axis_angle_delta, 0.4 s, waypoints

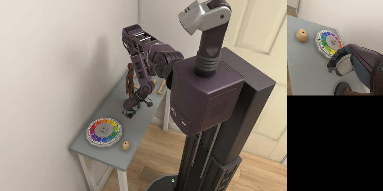R 147 -374 86, -1 -4 -100, 97 -25 1, 18, tips 12 22 104, 20 53 105, 5 53 105, -8 33 50, -18 33 45. Base. Camera 479 413 1042, -34 -64 -69, -89 46 0

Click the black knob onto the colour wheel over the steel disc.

position: 8.9 -0.4 0.0; rotation: 0.31 -0.14 0.94 3.4; gripper: 0.4; thumb: 0.1 1.2 -0.3; index: -0.1 -0.7 -0.2; middle: 0.0 -0.4 -0.2; ring: 0.0 0.1 -0.2; little: 0.0 0.1 -0.1
base: 0.0 0.0 0.0
